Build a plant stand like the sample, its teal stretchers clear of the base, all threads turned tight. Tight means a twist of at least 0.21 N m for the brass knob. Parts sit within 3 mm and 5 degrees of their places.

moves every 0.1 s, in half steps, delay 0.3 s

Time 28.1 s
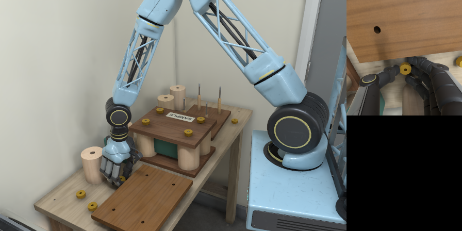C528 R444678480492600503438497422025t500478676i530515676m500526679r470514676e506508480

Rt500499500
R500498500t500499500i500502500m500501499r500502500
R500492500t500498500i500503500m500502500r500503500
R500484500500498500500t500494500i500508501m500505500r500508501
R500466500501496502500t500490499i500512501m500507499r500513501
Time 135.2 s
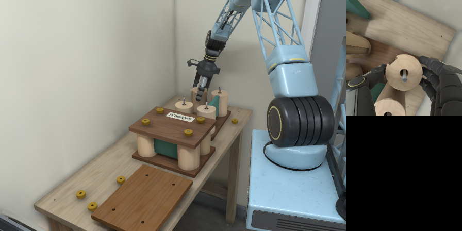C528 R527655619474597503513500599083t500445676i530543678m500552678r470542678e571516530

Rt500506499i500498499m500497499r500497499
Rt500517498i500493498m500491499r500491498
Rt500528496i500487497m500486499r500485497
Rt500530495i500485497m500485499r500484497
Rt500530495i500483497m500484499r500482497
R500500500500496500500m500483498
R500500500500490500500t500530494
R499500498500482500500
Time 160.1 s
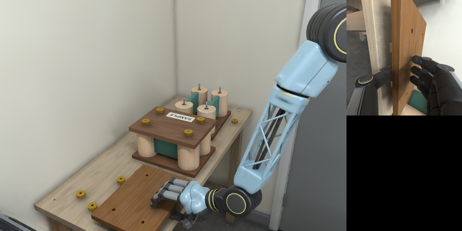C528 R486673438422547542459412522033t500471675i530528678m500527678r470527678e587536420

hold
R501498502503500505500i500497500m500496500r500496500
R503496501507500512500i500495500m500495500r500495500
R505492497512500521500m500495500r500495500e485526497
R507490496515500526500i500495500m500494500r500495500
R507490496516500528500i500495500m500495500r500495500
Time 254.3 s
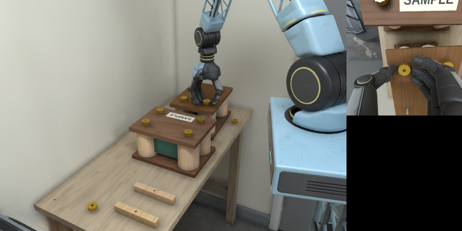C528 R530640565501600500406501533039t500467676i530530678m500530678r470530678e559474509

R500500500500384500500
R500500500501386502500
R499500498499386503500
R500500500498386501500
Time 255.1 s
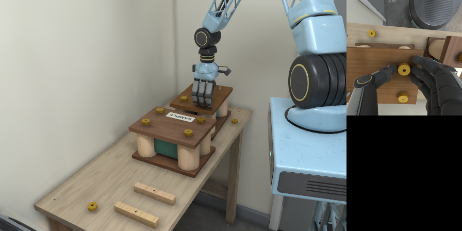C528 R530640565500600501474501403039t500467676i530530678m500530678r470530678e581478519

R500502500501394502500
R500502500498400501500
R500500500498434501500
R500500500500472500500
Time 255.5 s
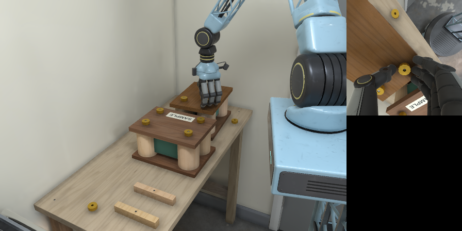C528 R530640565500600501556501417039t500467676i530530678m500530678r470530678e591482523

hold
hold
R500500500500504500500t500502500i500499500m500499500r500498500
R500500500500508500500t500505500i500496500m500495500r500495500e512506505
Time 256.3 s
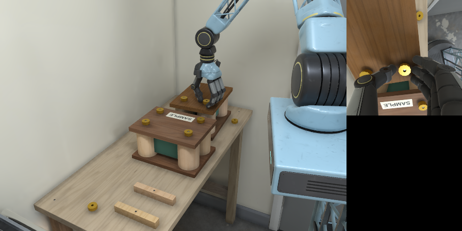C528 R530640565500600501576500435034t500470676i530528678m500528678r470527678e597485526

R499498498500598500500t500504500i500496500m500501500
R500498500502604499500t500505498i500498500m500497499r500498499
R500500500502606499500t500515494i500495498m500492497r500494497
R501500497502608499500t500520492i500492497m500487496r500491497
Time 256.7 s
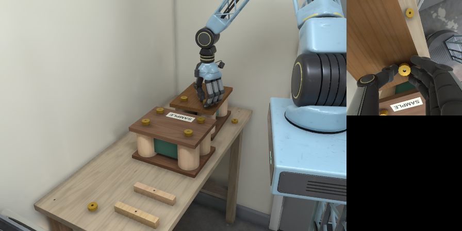C528 R530640565500600500546500411027t500474676i530523678m500524679r470522678e592482524

R501498497500610500500t500518493i500493498r500493498
R501498497499610498500r500495499
R500498496499610498500t500515495r500499500
R500498496501612497500t500513495i500501500
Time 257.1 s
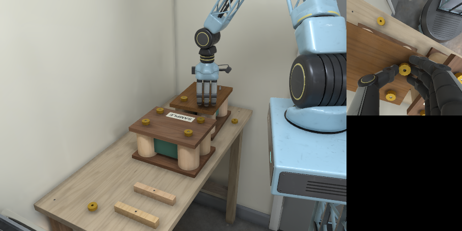C528 R530640565500600501463501407024t500477675i530516676m500525678r470514675e581478519

R500498496502614499500t500511496i500502501m500489497r500502501
R498498497502616499500t500510497i500503501m500491498r500503501
R498498497501616497500t500508497m500490498
R498498497501618497500
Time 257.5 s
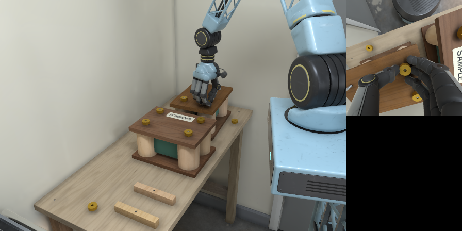C528 R531640565500600500412500452025t500477675i530515675m500525678r470513675e570475514

R496498498501620497500t500508497i500502500m500491497r500502500
R499498498500620500500
R499498498500620500500i500501500
R499496498501620497500t500510496i500499500m500491497r500499500
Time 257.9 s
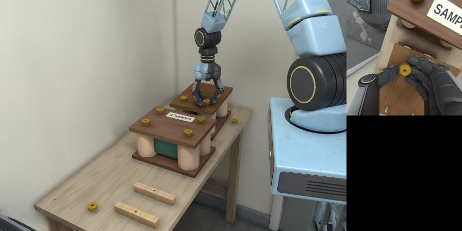C528 R531640565501600500405501533025t500476676i530517676m500525679r470515676e559474509

R497496499501618497500t500512496i500498500m500489497r500498500
R498498501502616499500t500513496
R500498500502616499500i500498500m500488497r500498500
R500496500500616500500t500512496
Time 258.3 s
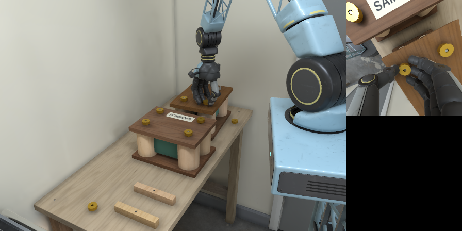C528 R530640565500600499472501596025t500476675i530518676m500525678r470516676e549475504

R501496502499616498500t500511496i500500499m500489497r500501500
R502498503499614498500t500507497i500502500m500491497
R501498502501612497500t500506498i500503501m500492498r500503501e453510479
R503496501502610499500t500506498
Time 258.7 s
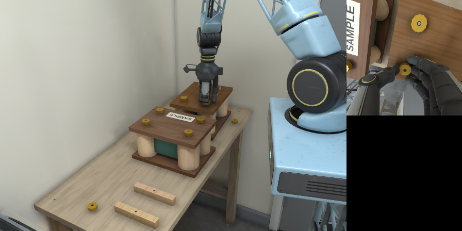C528 R530640564499600499552501586025t500477676i530516676m500525679r470514676e539476499

R503496501502610499500t500507498m500491498
R503498501502610499500
R503498501502608499500m500493498
R504498500500606500500
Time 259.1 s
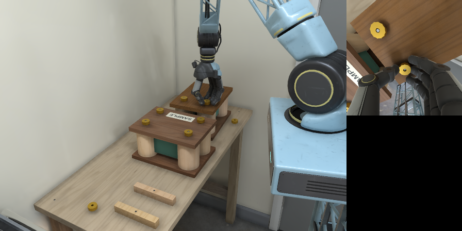C528 R530640565499600500594501533026t500475676i530519677m500525679r470516677e529479495

R504498500499606498500t500507498i500501500r500501500
R503498498499604498500m500494498
R503498498502600499500
R503498498502594499500t500507498
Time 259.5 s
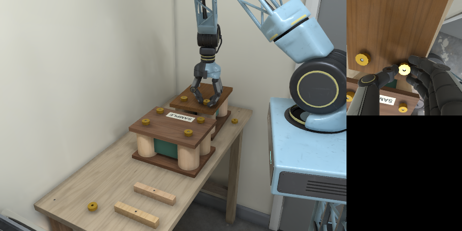C528 R530640565499600500591501458026t500475676i530519677m500524679r470517677e519483490

R503498498500588500500
R503498498499588498500e445542474
R503498498499592498500
R501498497499590498500
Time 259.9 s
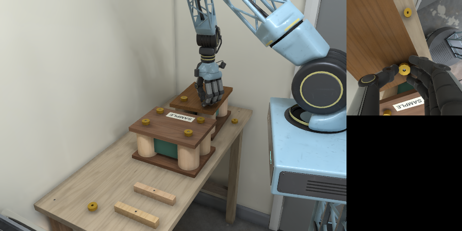C528 R530640565499600501536501407026t500475677i530520677m500524679r470518677e509489485

R502498496500558500500
R503498498500522500500
hold
R501500497500500500500
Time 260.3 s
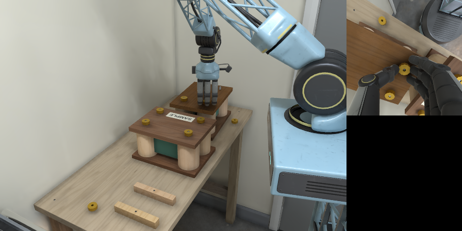C528 R531640565500600500480500402026t500475677i530520677m500524679r470518677e501496481

hold
hold
R502500499500496500500t500505498m500495498
R502500499500492500500t500502499m500498499
R503498498500490500500t500499500m500501500
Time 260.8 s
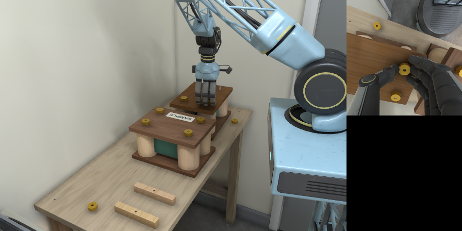C528 R531640565500600501478501403026t500475677i530520677m500524679r470518677e500496481

R504498500500486500500i500501500r500501500
R503500501500456500500t500499500i500502500m500501500r500502500
R500500500500424500500t500499500m500501500
R500500500500406500500t500496500i500504500m500503500r500504500
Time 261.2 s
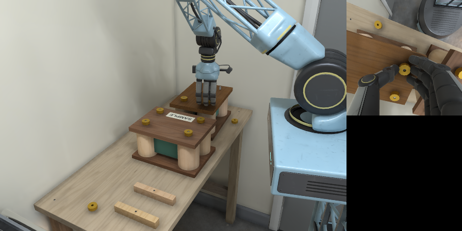C528 R531640565500600501483501401027t500474676i530520677m500525679r470518677e502495481

R500498500500404500500t500493500i500507501m500507500r500509501e536472518
R500498500500402500500t500493500i500507501m500505500r500509501
R500500500500402500500t500495499i500506501m500502500r500508501
R499500498498400501500t500499499m500499499
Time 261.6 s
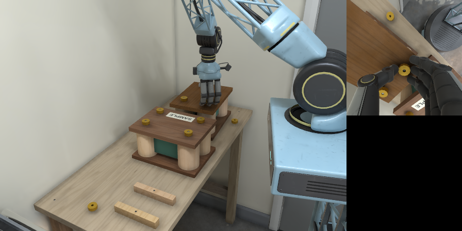C528 R531640565500600501535501406032t500472677i530523677m500527679r470520677e509489485

R500500500498398501500
R500500500500396500500
R502500499500396500500i500501500
R500498500500394500500
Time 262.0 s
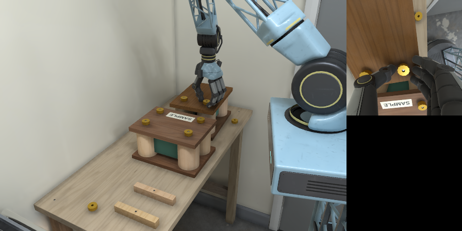C528 R531640565499600500587501451040t500467676i530529678m500530678r470529678e518484490

R500500500498394501500
R500500500498394501500
R500500500498392501500
R500498500499388503500
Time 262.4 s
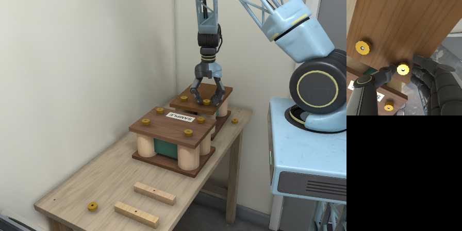C528 R531640565500600500594500533039t500467676i530530678m500530678r470529678e528479494

R500500500498386501500
R500500500498386501500
R497500499498386501500
R500498500499384503500
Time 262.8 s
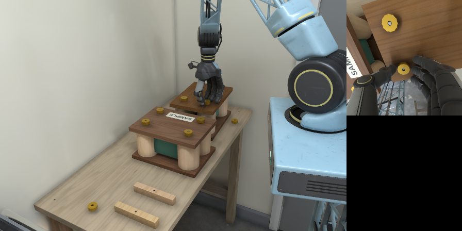C528 R531640565500600499543501590039t500467676i530530678m500530678r470529678e538476499

R502500499499384503500
R500500500498384501500
R499500498500382500500
R500500500500380500500
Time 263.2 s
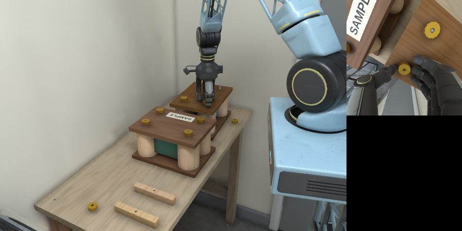C528 R531640565500600499473501596039t500467676i530530678m500530678r470529678e549474504

R502500499498380501500
R500500500498380501500
R498500501498382501500
R500500500498384501500
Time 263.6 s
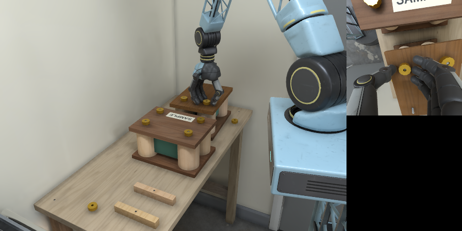C528 R531640565501600500406501533039t500467676i530530678m500530678r470529678e558474509

R500500500498386501500
R500500500499386503500
R499500498499386503500
R499500498498386501500
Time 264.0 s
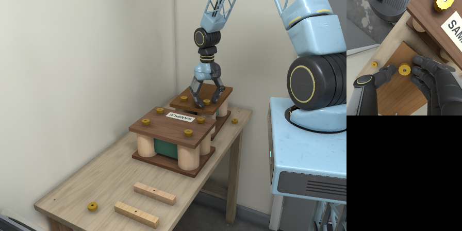C528 R531640565501600500412501452039t500467676i530530678m500530678r470529678e569475513

R500500500498388501500
R500500500498390501500
R500500500498392501500
R499500498499394503500
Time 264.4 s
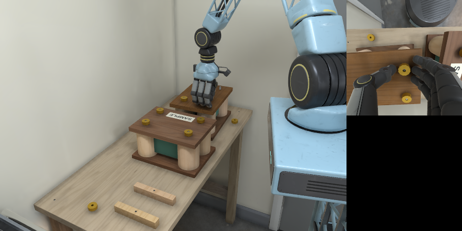C528 R530640565501600501465501406039t500467676i530530678m500530678r470529678e580477518

R498500501499394503500
R500502500498394501500
R500500500500414500500
R500500500501454502500
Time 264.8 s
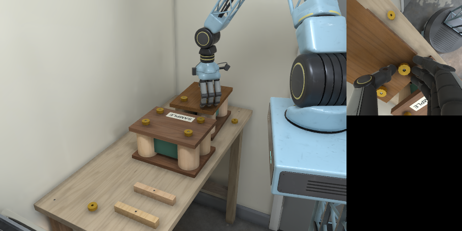C528 R530640565500600500539500408039t500467676i530530678m500530678r470529678e591481523

R499498498501486502500
hold
R500502500
hold
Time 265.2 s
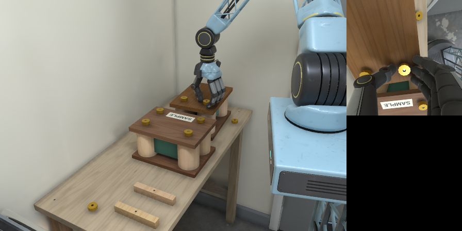C528 R530640565499600501578501438039t500467676i530530678m500530678r470529678e596484526

Rt500501500i500498500m500499500r500499500e506504503
R500500500500504500500t500505500i500495500m500496500r500495500
R500500500500506500500t500508500e512508505
R499500498500508500500t500505500i500495500m500496500r500495500e515510505
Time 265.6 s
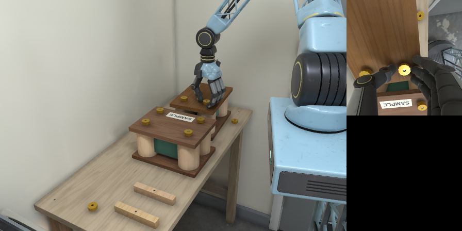C528 R530640565499600501578501438039t500467676i530530678m500530678r470529678e597484526

R500500500500512500500t500505500i500495500m500496500r500495500e513508506
R503500501500542500500t500504500i500495500m500496500r500495500
R500498500500576500500t500500501m500495500
R499498498501598497500t500509497i500496499m500496499r500497499
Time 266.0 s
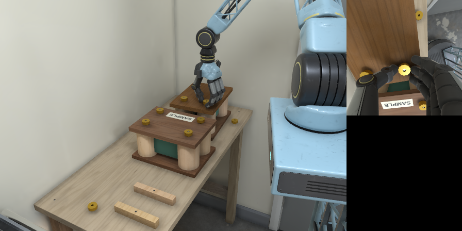C528 R530640565499600501575501434029t500473676i530525678m500526678r470525678e599486527

R499498498501604497500t500518493i500492497m500491497r500493497
R500500500502606499500t500521491i500492496m500491496r500492496
R502498499500608500500t500518493i500493498m500489497r500493498
R502498496500610500500t500514495i500497500r500497500
